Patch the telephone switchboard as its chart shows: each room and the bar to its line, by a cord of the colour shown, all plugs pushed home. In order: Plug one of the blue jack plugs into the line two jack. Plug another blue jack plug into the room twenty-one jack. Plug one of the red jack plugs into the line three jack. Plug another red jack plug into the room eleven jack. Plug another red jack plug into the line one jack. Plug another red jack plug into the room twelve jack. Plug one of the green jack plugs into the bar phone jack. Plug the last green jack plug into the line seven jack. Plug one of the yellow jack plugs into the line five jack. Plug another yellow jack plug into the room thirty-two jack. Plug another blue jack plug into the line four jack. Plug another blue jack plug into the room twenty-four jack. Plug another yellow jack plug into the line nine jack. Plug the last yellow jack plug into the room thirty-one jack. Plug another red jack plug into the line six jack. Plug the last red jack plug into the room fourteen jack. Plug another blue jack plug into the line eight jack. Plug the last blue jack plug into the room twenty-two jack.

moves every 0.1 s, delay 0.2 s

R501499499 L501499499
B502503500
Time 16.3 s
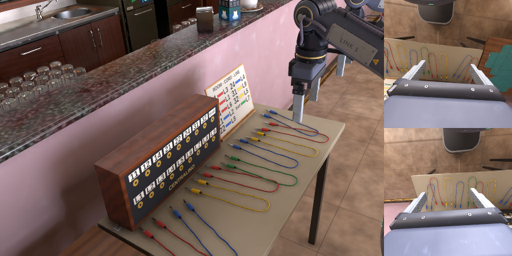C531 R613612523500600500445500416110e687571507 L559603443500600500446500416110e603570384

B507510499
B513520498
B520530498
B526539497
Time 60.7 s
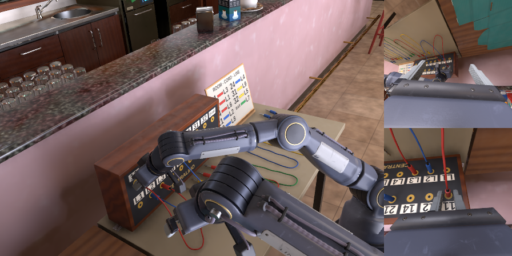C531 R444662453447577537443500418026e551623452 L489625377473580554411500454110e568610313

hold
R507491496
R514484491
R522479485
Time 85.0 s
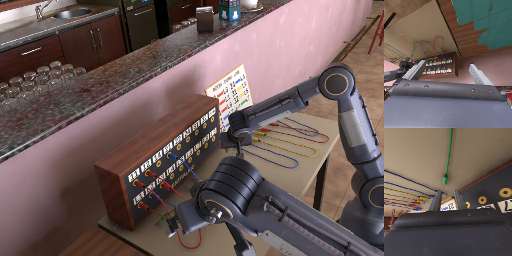C531 R521690528494582557401500489031e590601478 L489625377473580554411500454110e568610313

hold
hold
hold
hold
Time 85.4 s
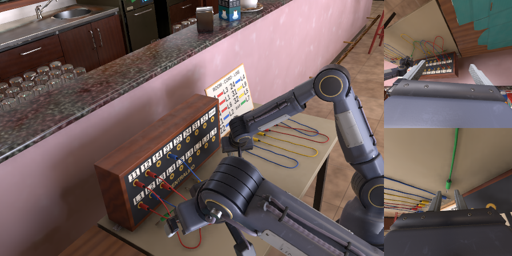C531 R522694529495582557400500491031e587602478 L489625377473580554411500454110e568610313

R499507502
R498515504
R499519504
R500516503501500501500
R501510501
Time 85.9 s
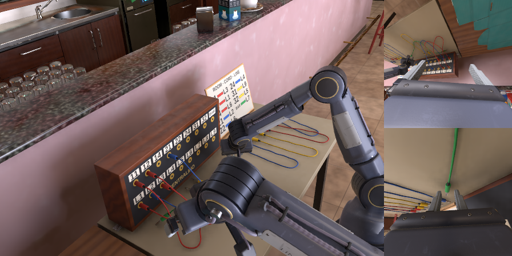C531 R521698530495582557400500491031e585603479 L489625377473580553411500454110e568610313

hold
hold
R501499500500499500469
hold
R501499500500500500500
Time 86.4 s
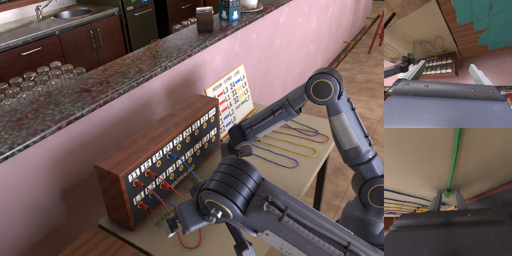C531 R521702531495582557400500491031e582605479 L489625377473580554411500454110e568610313

hold
hold
hold
hold
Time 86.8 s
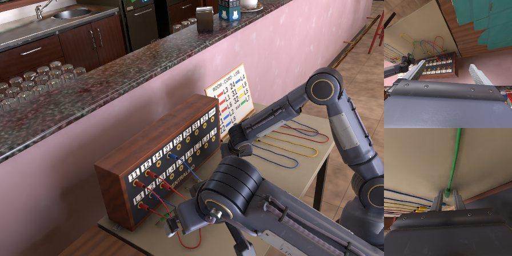C531 R521702531494582557400500490018e582605479 L489625377473580553411500454110e568610313

hold
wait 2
R505490498
R509479496500499500500
R516468492
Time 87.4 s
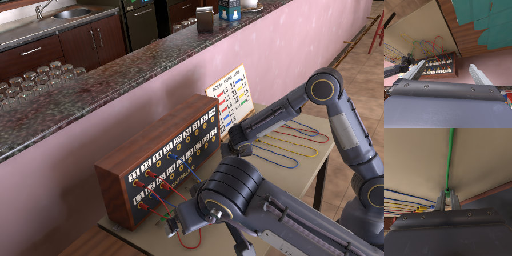C531 R521702531494582557400500490012e582605479 L489625377473580553411500454110e568610313

R524465489500499500500
R534467486500498500500
R541472484500498500500
R546477483500498500500
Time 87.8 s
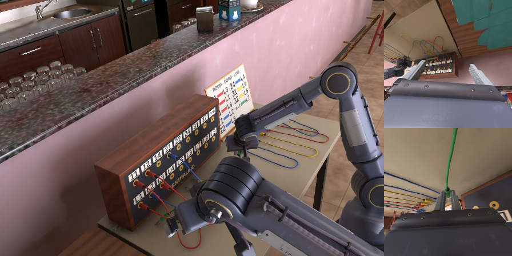C531 R527691528493582557401500489012e594599477 L489625377473580554411500454110e568610313

R547480483499498499500
R547481483499498499500
R546480483500498500500
R541482488
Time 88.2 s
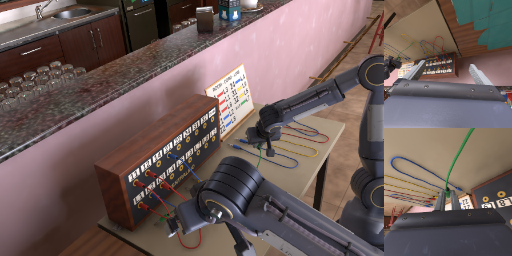C531 R545681522491582557401500485012e617595474 L489625377473580554411501454110e568610313

R535484495500499499500
R527487501
R521490504
R512494503500500500500
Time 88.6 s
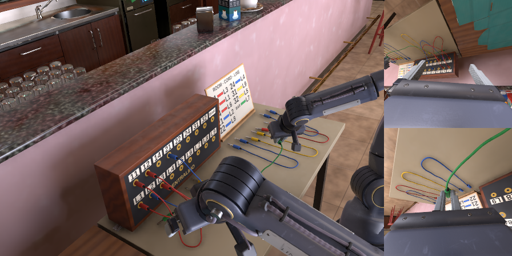C531 R562673517490582557401500483012e640597472 L489625377473580554411500454110e568610313

hold
hold
hold
hold
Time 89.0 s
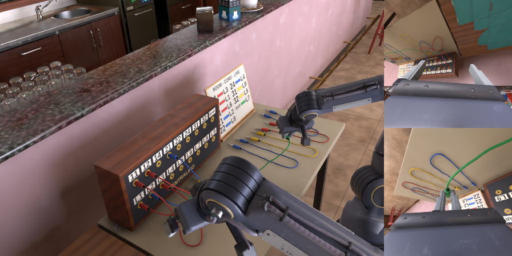C531 R568670518490582557402500482012e647599471 L489625377473580554411500454110e568610313

hold
R499500501
hold
hold
hold
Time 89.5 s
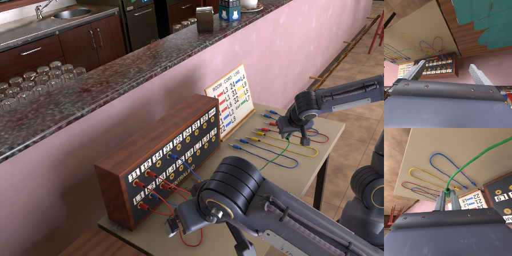C531 R567670519490582557402500483012e647599471 L489625377473580554411500454110e568610313

R501500500
R502500501
R504500503
R505500504
R506500504
R506500503
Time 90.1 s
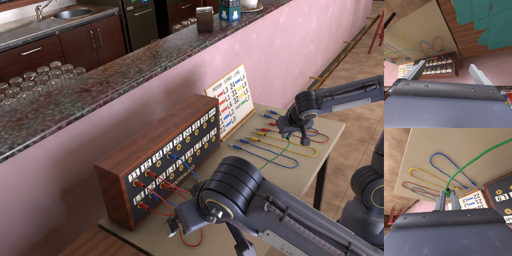C531 R568671519490582557402500482012e647599471 L489625377473580554411500454110e568610313

R505499503
R505499504
R505499504
R505500504
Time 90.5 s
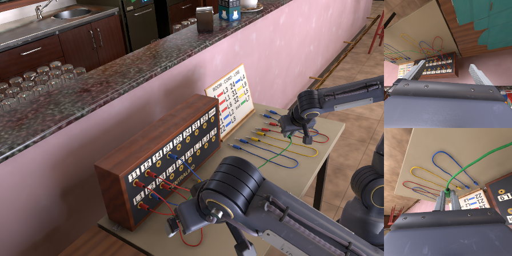C531 R570671521490582557402500482012e649600470 L489625377473580554411500454110e568610313

R505500504
R505500504
R505500504
R505500504
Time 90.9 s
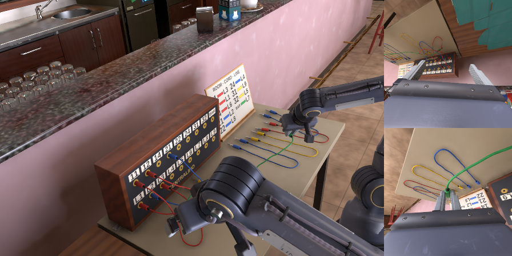C531 R572671522490582557402500483012e650600470 L489625377473580554411500454110e568610313

R505499503
R505499503
R506500504
R506500504
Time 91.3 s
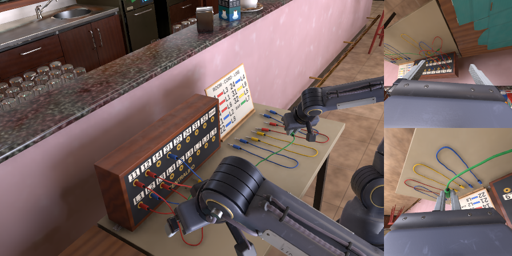C531 R574671524490582557402500482012e652601469 L489625377473580554411500454110e568610313

R505500504
R505499504
R505499504
R505500503
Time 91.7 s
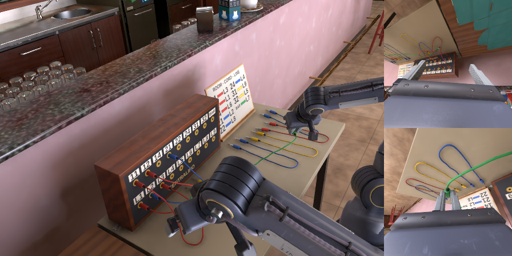C531 R576671526490582557402500483012e653601469 L489625377473580554411500454110e568610313

R505500504
R505500504
R505499504
R505500504
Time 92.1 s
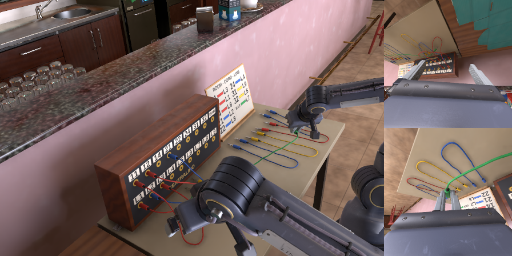C531 R578671527490582557402500482012e654602468 L489625377473580554411500454110e568610313

R505500504
R505500503
R505499503
R505499504
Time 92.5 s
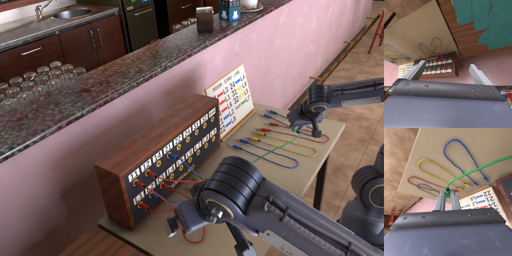C531 R580671529490582557402500483012e655602468 L489625377473580554411500454110e568610313

R505500504
R505500504
R505500504
R505499504
